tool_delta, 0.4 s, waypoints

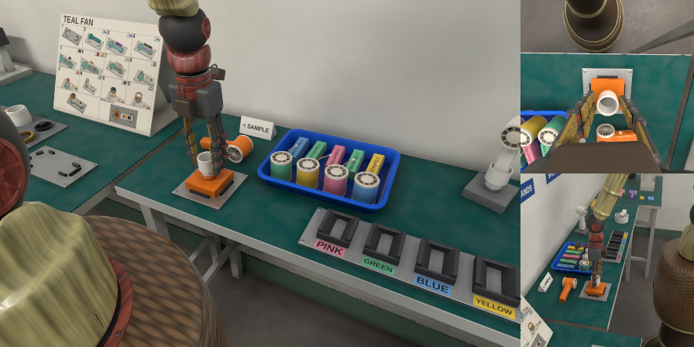R -135 439 616, 0 100 1, -91 -1 42, 50. Camera 515, -3 62 79, 100 4 0

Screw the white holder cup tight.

R500501500500500501482
